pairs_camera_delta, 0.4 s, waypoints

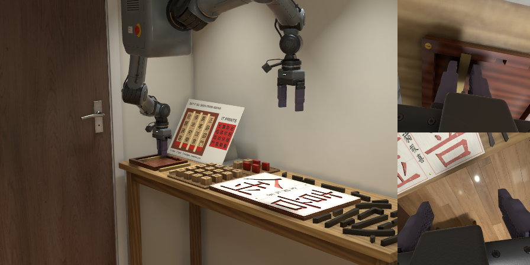R 311 -91 2074, 2 98 19, 41 17 -90, 94. L -176 99 2962, 2 98 19, 63 14 -77, 20. Base. Camera 692, -2 -98 -19

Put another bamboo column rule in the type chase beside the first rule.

R: position x=+0 y=+0 z=+0 | L: position x=+30 y=-22 z=-53 rotation rx=-0.1 ry=-0.1 rz=+0.0 | base forward=+0 left=+0 turn_left=+0.0
